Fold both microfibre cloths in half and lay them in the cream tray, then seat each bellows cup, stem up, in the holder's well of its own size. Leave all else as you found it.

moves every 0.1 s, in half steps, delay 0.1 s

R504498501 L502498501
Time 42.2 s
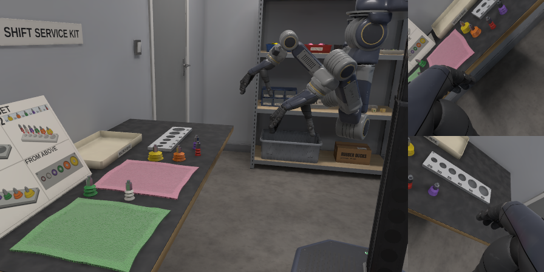C517 R555553589500600500408500538096t515488623i521606624m504606625r487607622l472604602e636554586 L572569499500600500592500462096t515512623i521394624m504394625r487393622l472396602e630570526

R504504501 L502504501e500506500
R502518501e500518500 L504518501e502518501
R502530501e500530500 L504530501e500532500
R502530501e498532499 L501530503e496534500
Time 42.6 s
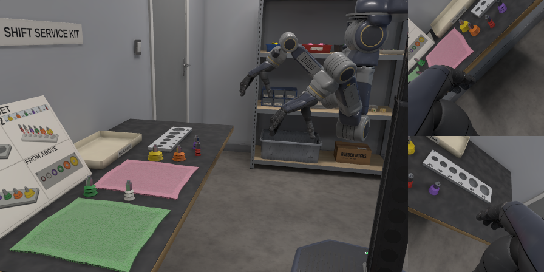C517 R555557589500600500408500538096t515488623i521606624m504606625r487607622l472604602e636558586 L572573499500600500592500462096t515512623i521394624m504394625r487393622l472396602e631574526

R502520501e498522499 L502520501e496524500
R504506501
hold
R504498501
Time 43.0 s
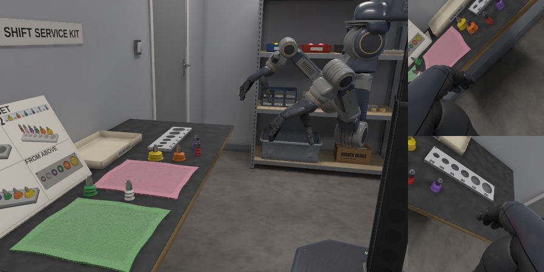C517 R555559589500600500408500538096t515488623i521606624m504606625r487607622l472604602e636561586 L572575499500600500592500462096t515512623i521394624m504394625r487393622l472396602e630577526

hold
hold
hold
Li498500500m500512501r500507501l500501500
Li496500500m500543488r500533498l502518507
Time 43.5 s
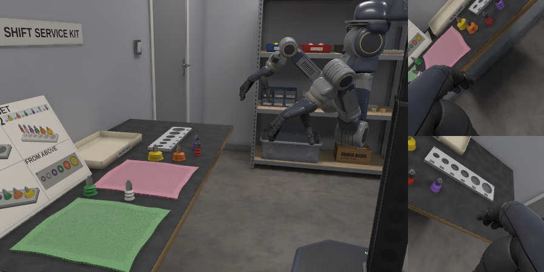C517 R555559589500600500408500538096t515488623i521606624m504606625r487607622l472604602e636561586 L572575499500600500592500462096t515512623i521394624m504397626r487395622l472396602e630577526

Li495500500m501558464r502561474l505549500
Lm502541455r502553453l507561474
Li498500500m502518467r504528453l505542452
Lm501504487l503514463
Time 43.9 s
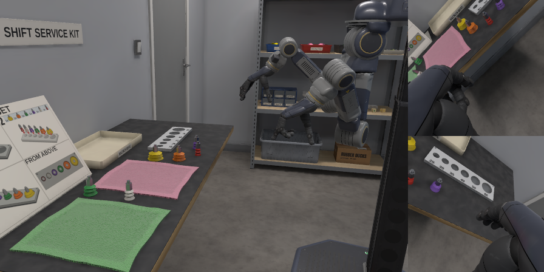C517 R555559589500600500408500538096t515488623i521606624m504606625r487607622l472604602e636561586 L572575499500600500592500462072t515512623i516396624m506455581r490460578l478462578e630577526

Lm500502493r500501492l500500482
Lr500500498l500499496
Rm500499500 Lm500500497r500500498l500499497
Ri498500500m500488501r500494501l500499500 Lr500500498
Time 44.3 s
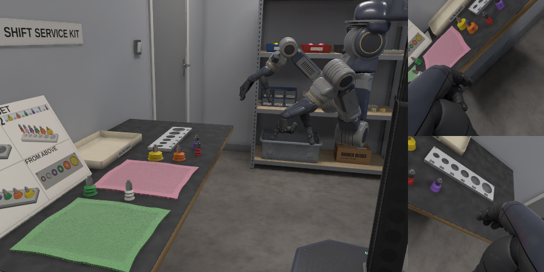C517 R555559589500600500408500538096t515488623i521606624m504606625r487607622l472604602e636561586 L572575499500600500592500462072t515512623i515394624m506457575r490461569l478461561e630577526

Ri496500500m500457488r500467498l502482507 Lr500500498
Ri495500500m502443464r502439474l505451500
Rm502459455r502447453l507439474 Lr500499499
Ri498500500m502482467r504472453l505458452 Lr500499499
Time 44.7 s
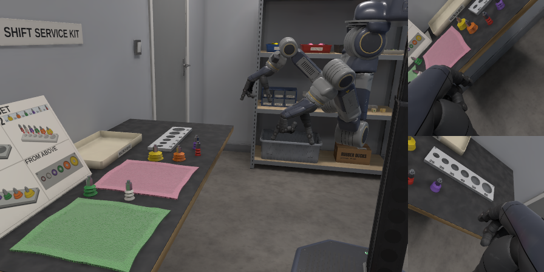C517 R555559589500600500408500538073t515488623i516604624m505548591r489546595l476552600e636561586 L572575499500600500592500462072t515512623i515394624m506457574r490460567l478461560e630577526

Rr501494474l503486463
Rm500498493r500499492l500500482
Rr500500498l500501496
R507502509t500507501i500493501r500501496l501501497 L500498511t500493502i500507502
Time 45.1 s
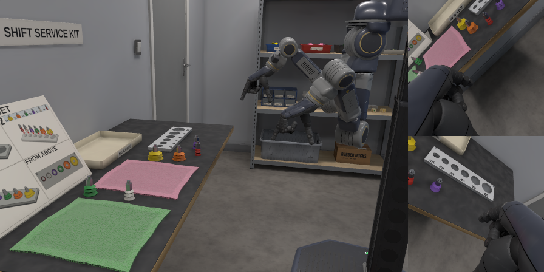C517 R555559589500600500408500538072t515488623i515606624m506543575r490540570l478538561e636561586 L572575499500600500592500462072t515512623i515394624m506457574r490460566l478461560e630577526

R517508528497500501500t500512501i500489501 L496498533t500488502i500511502
R530514552t500513501i500488501 L491496558502500501500t500489501i500512501
R541520571497498503500t500513500i500486500 L486496582503502499500t500490500i500511500
R547524580495498502500t500513500i500486500 L481496595503502499500t500491499i500510499
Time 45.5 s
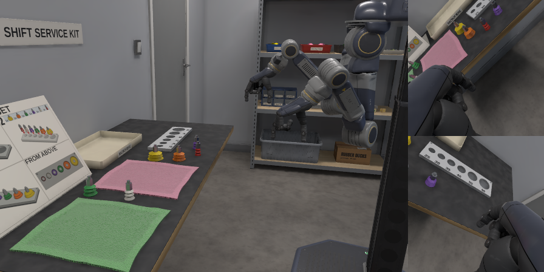C517 R561562599499600498407500538049t515503624i515590625m506543575r490540566l479539560e641566591 L569575510501600501592499461051t515499625i515409626m506457574r490460566l478461560e639576523

R547526584495498502500t500513500i500488500 L480496599t500490500i500511500
R547526584496498500500t500512500i500495500 L480496597504500500500t500489500i500512500
R549526585496498500500t500503500i500495500 L480498597504502500500t500489500i500505500
R548526582497498503500t500502500i500495500 L480496599504502500500t500491500i500505500
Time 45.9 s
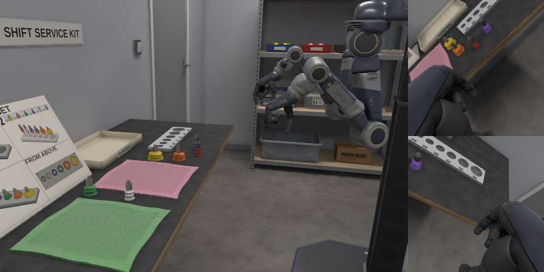C517 R570568617498600494407500536029t515517624i515578625m506543575r490540566l479539560e649572601 L564575532502600503592499460032t515486625i515422625m506457574r490460566l478461560e641576519

R547524580497498503500t500502500 L480496599t500496499i500508499m500500499r500500499
R542520569t500499500i499500500 L480496599504500500500t500501500i500502500m500500499
R531516553497500501500t500506499i500493499m500500499r500500499l500500499 L480496599504502500500t500495499i500505499
R520510533t500502500i500499500m500501500r500499500l499500500 L481498595504502500500t501483497i501515497m500500498r500500497l501500498
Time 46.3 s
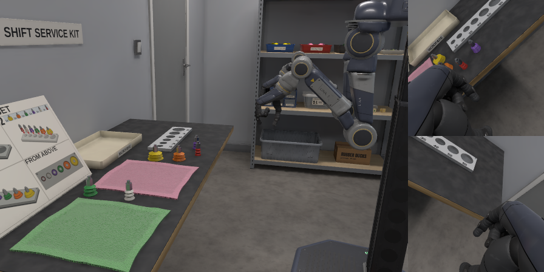C517 R579573632496600492406499535026t515518624i515574625m506543574r490540566l479539559e657575609 L559574554503600505591499459025t515481624i515427625m506457574r490460566l478461560e632577521

R510504514t500507499i500494499m500500499r500500499l500500499 L482498592t500498500i500502500m500500501r500500501l501500500
Rt500499500i500502500m500500501r500500501l500500501 L485496580t499505501i499493501r500500501
L487496562502502501500l500500501
Ri500503501 L492498538
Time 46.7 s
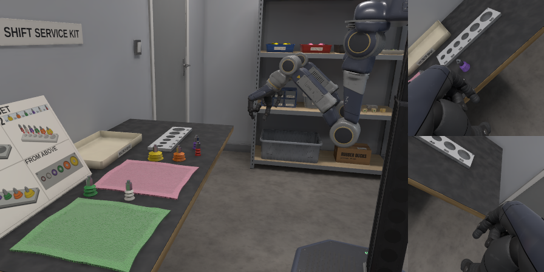C517 R580574634496600492406500535023t515520624i515573625m506543574r490540567l478539560e658576609 L555573571503600507591500459023t515479624i515427625m506457574r490460566l479461560e624577528

L498500516502500501500
Rr500500499
hold
hold
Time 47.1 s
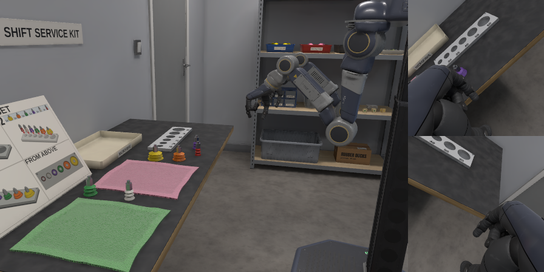C517 R580574634496600492406499535025t515519624i515575626m506543575r490540566l478539560e658576609 L555574573503600507591500459025t515480624i515426625m506457574r490460566l479461560e623576528

hold
L503498499
hold
L503498497
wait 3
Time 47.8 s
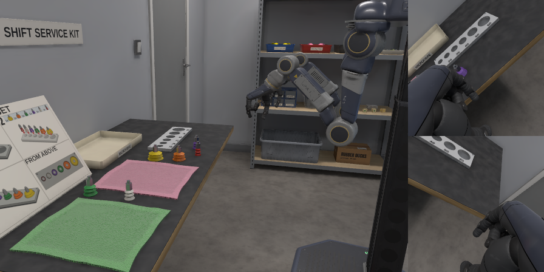C517 R580574634496600492406500535025t515519624i515575626m506543575r490540566l478539560e658576609 L555573573503600507591500459025t515480624i515426625m506457574r490460566l479461560e623577528

B501501500
B503506501
B506514503
B510522504
L496502494503500499500 B514530506
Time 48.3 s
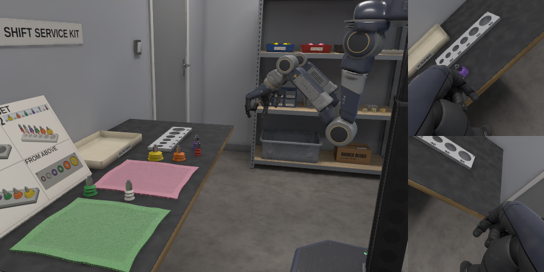C517 R577574631496600492406499535025t515519624i515575626m506543575r490540566l478539560e653576605 L552573570503600507591500459025t515480624i515426625m506457574r490460566l479461560e619577524

B517537507
L500500496 B519543508
B522548509
B524553510
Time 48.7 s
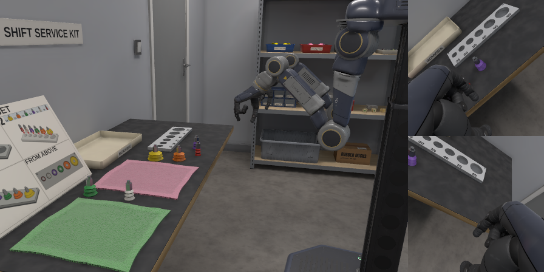C517 R559574613497600492405499532025t515519624i515575626m506543575r490540566l478539560e638576591 L536573552503600508592500462025t515480624i515426625m506457574r490460566l479461560e605577509

B525557511
B527560512
B528562512
B529563512
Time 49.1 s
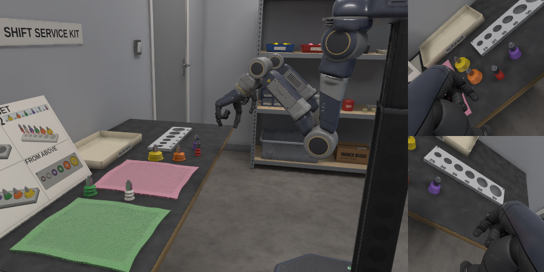C517 R539574593497600492404499529025t515519624i515575626m506543575r490540566l478539560e616576570 L518573531503600508593500464025t515480624i515426625m506457574r490460566l479461560e587577487

B529564512
B528563513
B527562512
B527559511
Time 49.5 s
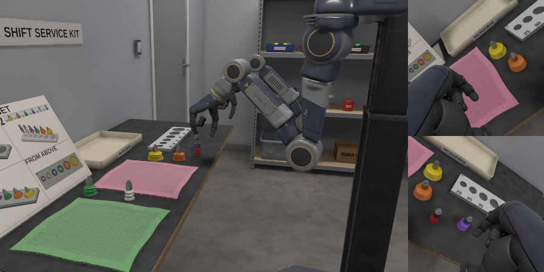C517 R516574567497600492403500526025t515519624i515575626m506543575r490540566l478539560e594576548 L498574504503600508595500468025t515480624i515426625m506457574r490460566l479461560e568577463

B526555511
B523551510
B520546509
B518540507
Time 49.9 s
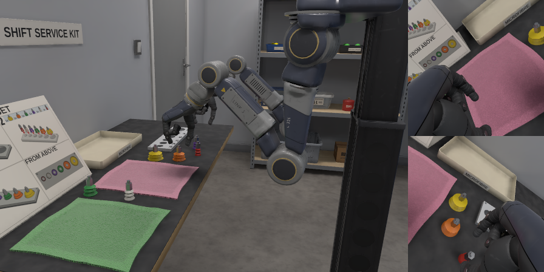C517 R497574544498600492403500523025t515519624i515575626m506543575r490540566l478539560e577576528 L480574481503600509596500471025t515480624i515425625m506457574r490460566l479461560e553577443

B515533507
B512526505
B509518504
B505511502
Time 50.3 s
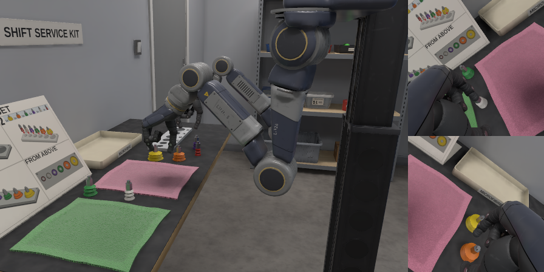C517 R487574530498600492402500521025t515519624i515575626m506543575r490540566l478539560e568576518 L471574467502600509596500473025t515480624i515425625m506457574r490460566l479461560e545577432

hold
hold
hold
hold
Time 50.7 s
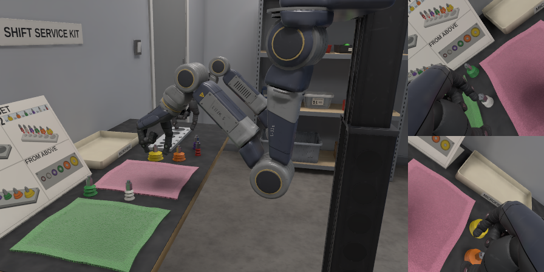C517 R486573529498600492402499521025t515519624i515575626m506543575r490540566l478539560e567576517 L471573466502600508596500473025t515480624i515425625m506457574r490460566l479461560e545577431

hold
hold
hold
hold
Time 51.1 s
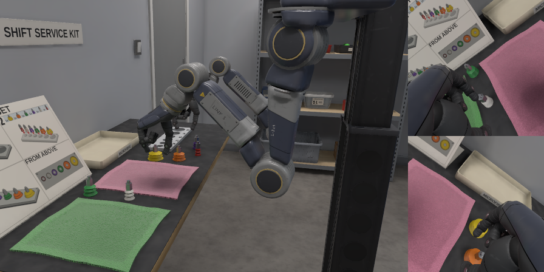C517 R486574529498600492402500521025t515519624i515575626m506543575r490540566l478539560e567576517 L470573465502600508596500473025t515480624i515425625m506457574r490460566l479461560e545577431

R489516500497500501500 L491516512500502500500
R474536501 L480536525500504500500
R459554501496500500500 L468554535500504500500
R451566501493500502500 L461564541500506500500
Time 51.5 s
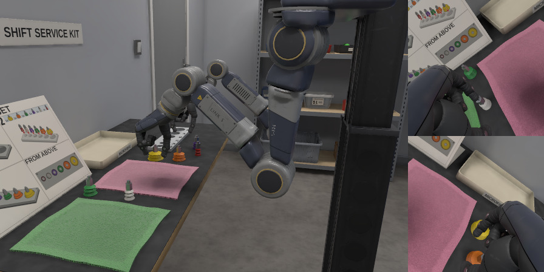C517 R480581529498599489402500521025t515519624i515575626m506543575r490540566l478539560e568576518 L466581470503600508596500471025t515480624i515425625m506457574r490460566l479461560e545577431

R446572501493500502500 L457570546499506502500
R445572503492500503500 L457572546499506502500
R448570502492500503500 L460570543499506502500
R455566500495500502500 L466566539499506502500
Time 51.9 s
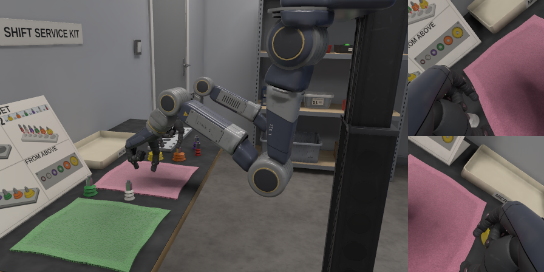C517 R469594529497599484402500520025t515519624i515575626m506543575r490540566l478539560e565575517 L457594478503600507594499467025t515480624i515425625m506457574r490460566l479461560e542576433

R472554500497500503500 L480556525
R489542500 L492544510502502501500
R500532500 L499532502
R503526499 L503526499
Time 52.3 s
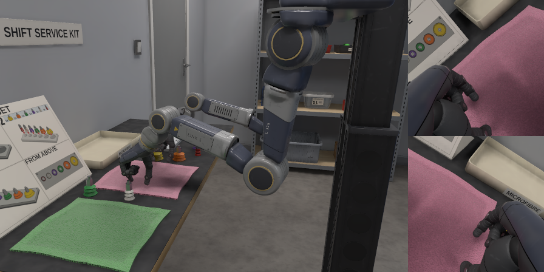C517 R464606529496598482402500520025t515519624i515575626m506543575r490540566l478539560e565576517 L453606483504600507593499464025t515480624i515425625m506457574r490460566l479461560e542576433

R501516498 L503516499
hold
Lt501501500
Rt500501501
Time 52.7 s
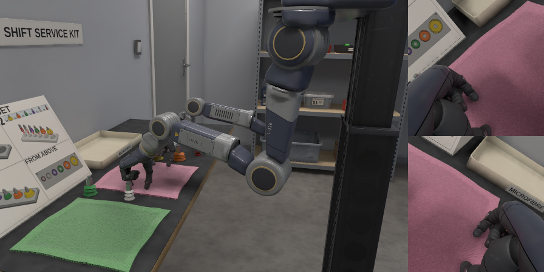C517 R464608529495598482402499520025t515518624i515574626m506543575r490540566l478539560e566575517 L453608483503600508594500465025t514480624i515425625m506457574r490460566l479461560e542576433

Rt500504501i499496500 Lt501495500i500503500
R503504499t500505500i499495500 L503504499i500504500
R503504499t500506500i500494500 L502502501
Rt500506500i500493500 Lt500495500i500505500
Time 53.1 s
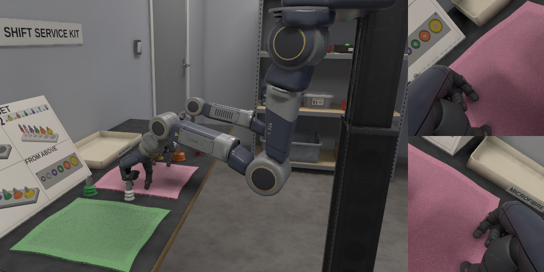C517 R464608529496598482402499520023t514519625i515572626m506543575r490540566l478539560e566576517 L453608483503600508594500465023t515480625i515427625m506457574r490460566l479461560e542576433

Rt500502500i500492500 Lt500494500
Ri501492499 Lt500499500i500505500
Ri501491499 Li500506500
Rt501502499i501491499 Li500506500
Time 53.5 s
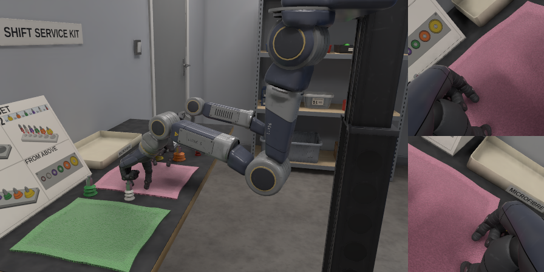C517 R464608529495598482402499520020t514519625i515565626m506543575r490540566l478539560e566576517 L453608483503600508594500465023t514480625i515429626m506457574r490460566l479461560e542576433

R503504499 Li501507500
Ri501493500 Li501508499
Rt501502500i501493500 Li501509499
Ri501492499 Li501508499
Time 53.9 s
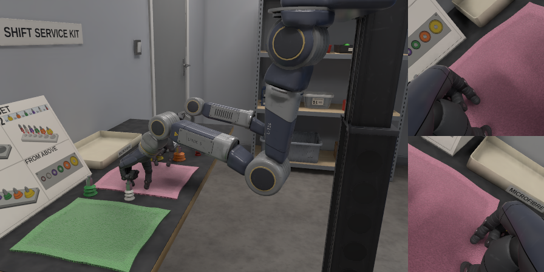C517 R464608529495598482402499521018t515519624i516561627m506543575r490540566l478539560e566576517 L453608483503600508594500465021t514481625i515433626m506457574r490460566l479461560e542576433

Rt500508499i501489497m500500499l501500499 Li501507499
Rt501523495i504476490m500500497r500500498l501500498 Li501507500
Rt503534489i507466482r500500497l501500497 Li500507500
Rt503533487i506472482m500500497r500500497 Li500508499
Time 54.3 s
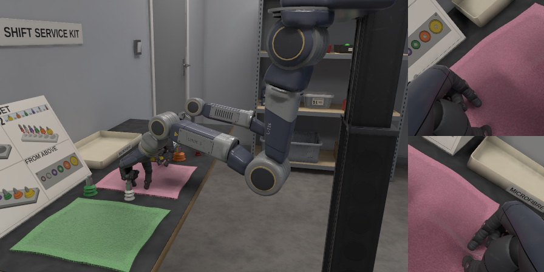C517 R464608529496598482402499520000t516530623i518546622m506543572r490540564l479539558e566576518 L453608483503600508594500465019t514481625i516438627m506457574r490460566l479461560e542576433

Ri506474484m500500497r500500497l501500497 Lt501490499i501511497
Rt503530488m500500497r500500497 Lt502476494i504523491m500500497r500500498l500500498
R502496501t503531487i506472483m500500497r500500497l500500498 L503500497t504464487i507532483r500500497l501500497
R502478501t503532486i506471482m500500497r500500497l500500498 L503480499t504465486i506528483m500500497r500500497
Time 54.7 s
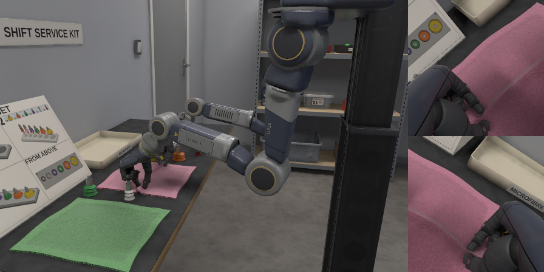C517 R464608529496598482402499520000t516530623i518546623m506543568r490540561l479539555e566576517 L453608483503600508594500465000t516469623i518453622m506457572r490460564l479461558e542576433

R502456501t504533486i507470481m500500497l500500498 L503454499i505524485m500500497r500500497l501499497
R503430499t504534485i507469480m500500497r500501498l500501498e471492480 L503430499i505525485m500500497r500500497
R503414499t504535485m501500497r500501498l500501498 L501414498t504469486i506526484m500500497r500500497l500500498
R501406498m500501498 L500404500t504468486i506528484m500500497r500500497l500500498
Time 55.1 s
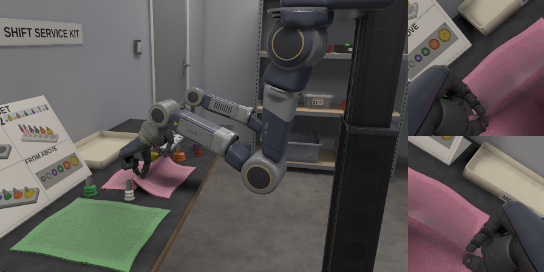C517 R464594528495598482402499520000t516529624i518545623m506543565r490540558l479540552e561574514 L453594483503600508594500465000t516468623i518453623m506456568r490460560l479460555e538575436

R501402503t504536484i507469479r499501499l500501499 L500402500t504467485i506529483m500500497l500500498
R502400501t504538484m500501499 L502400501t504466485i506530483m500500497r500499497l500499498
R502400501m500501499r500501499l500501499 L503400499t504464484i507530481m500500497l500499498
R503402499r500502499 L503402499t504462484m500499498
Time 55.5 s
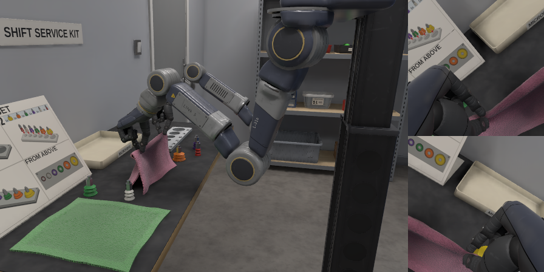C517 R464573529495598482402499520000t516530624i518545624m506545563r490541557l478541551e548569510 L453573483503600508594500465000t516470624i518455623m506456565r490459557l479459552e528572442

R503406499t504539483e429458478 L503406499t504460482i507531479m500499498r499499499l500499499
R502424501 L503422499m500499499
R502444501 L500444500t504460482r500498499
R502470501 L500470500
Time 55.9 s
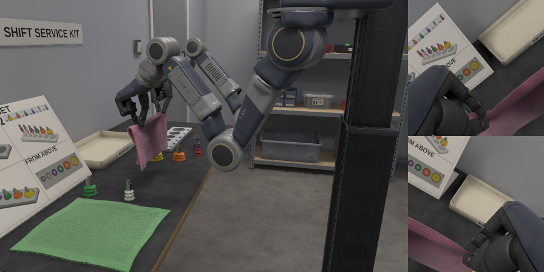C517 R464556529495598482402499520000t515531624i517546624m506545563r490543556l478541551e536562506 L453555483503600508594500465000t515469625i518454624m506455563r490458556l478458551e518566448

hold
Lt504459481
hold
hold
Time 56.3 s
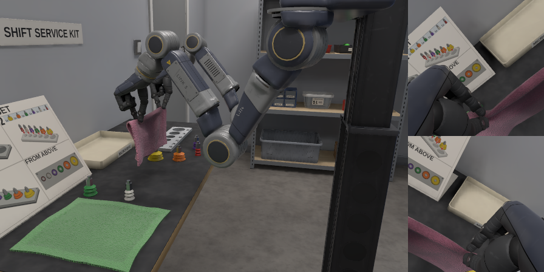C517 R464555529496598482402499520000t515531624i517546624m506545563r490543556l478541551e535561506 L453555483503600508594500465000t515469625i518454624m506455563r490457556l478458551e517565449

hold
hold
R503498499
hold
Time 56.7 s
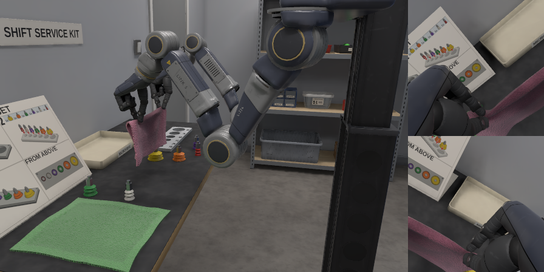C517 R464555529496598482402499520000t515531624i517546624m506545563r490543556l478541551e536561506 L453555483503600508594500465000t515469625i518454624m506455563r490457556l478458551e518565449

hold
hold
hold
hold
